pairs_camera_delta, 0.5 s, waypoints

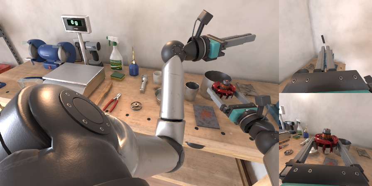R 312 -10 524, -10 -60 79, 100 -6 8, 78. L 317 -162 402, 97 -22 7, 19 58 -79, 4. Camera 551, 0 -80 -61

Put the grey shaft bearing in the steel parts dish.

R: position x=+0 y=-22 z=-17 rotation rx=+1.2 ry=-0.2 rz=+0.0 grip=-10 | L: position x=+0 y=+76 z=+57 rotation rx=-1.3 ry=-4.2 rz=+5.4 grip=+30
